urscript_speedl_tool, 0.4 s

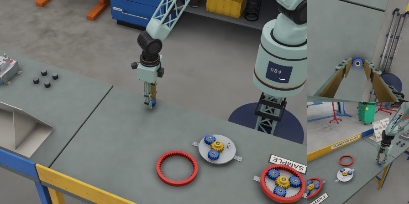R -22 1434 1477, 0 100 0, 33 0 94, 49. Camera 1479, 0 70 71, 100 1 0

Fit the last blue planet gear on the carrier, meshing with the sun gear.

speedl(in_tool([-0.125, -0.047, -0.128, -0.01, 0.01, -0.18]), a=5)
rq_move(198)
